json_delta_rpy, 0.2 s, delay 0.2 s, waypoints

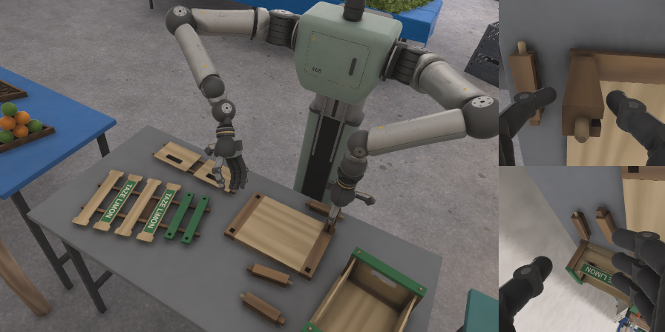R 580 -126 1008, 58 47 -66, -81 25 -53, 53, tips 0 -36 145, 23 35 146, 0 35 147, -23 35 147. L 429 190 911, -1 -1 -100, 100 -2 -1, 45, tips 0 32 145, 23 -91 138, 0 -31 146, -23 -91 138. Base. Camera 1241 265 1827, -65 -32 -69, -49 87 6

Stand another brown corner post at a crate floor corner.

{"right": {"position": {"x": -0.4, "y": 0.4, "z": -0.3}, "thumb": {"thumb_x": 0.0, "thumb_y": 0.1, "thumb_z": 0.1}, "middle": {"middle_x": 0.0, "middle_y": -0.2, "middle_z": 0.0}, "ring": {"ring_x": 0.0, "ring_y": 0.3, "ring_z": 0.0}}, "left": {"position": {"x": 0.0, "y": 0.0, "z": 6.0}, "rotation": {"roll": 0.0, "pitch": -0.1, "yaw": 0.6}, "grip": 0.43, "thumb": {"thumb_x": 0.0, "thumb_y": 5.6, "thumb_z": 0.5}, "index": {"index_x": 0.0, "index_y": -6.4, "index_z": -5.4}, "middle": {"middle_x": 0.0, "middle_y": -4.4, "middle_z": -0.1}, "ring": {"ring_x": 0.0, "ring_y": -6.4, "ring_z": -5.3}}, "base": {"forward": -0.6, "left": -0.6, "turn_left": 0.0}}
